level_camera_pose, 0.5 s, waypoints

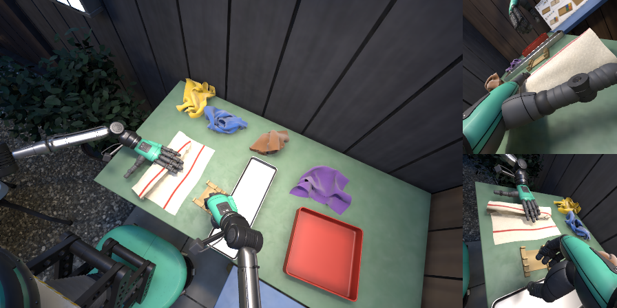R -26 680 112, -17 98 -6, -32 1 95, 42, tips 15 18 125, 21 75 126, 4 75 125, -13 76 121, -28 77 109. L -243 827 331, 33 93 -15, -85 36 38, 96, tips 122 -3 33, 27 -143 97, 4 -154 102, -17 -145 97, -39 -124 84. Base. Camera 1560, 5 90 43, 100 -5 0
R494670278483598494468501595042t500500500i500500500m500500500r500500500l500500500 L439707333533593485415536538096t500500500i500500500m500500500r500500500l500500500 B500500500

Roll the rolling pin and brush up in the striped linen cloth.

Rr500499500 L444708331534593484415538538096l499502502
